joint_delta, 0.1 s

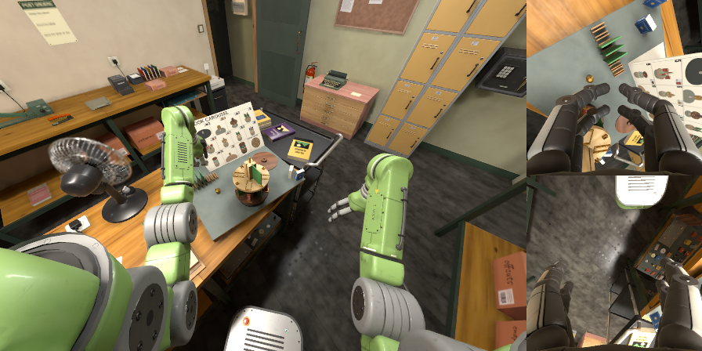R joints 7 -25 97 45 110 159 13, 468 -247 215, 0 0 -100, 0 100 0, 126, tips 18 -74 147, 18 74 147, -18 74 147, -18 -74 147. L joints 19 8 83 27 140 120 -40, 617 375 270, 32 10 -94, 89 31 33, 12, tips 19 14 146, 18 -14 146, -18 -14 146, -18 14 146. Torso joints 846. Base. Head 10 48. Camera 111 14 791, 66 12 -75, 17 -98 0

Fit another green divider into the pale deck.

R499502499499500500500500 L549560448445557461294501t500499500i500500500m500500500r500500500 B500500500
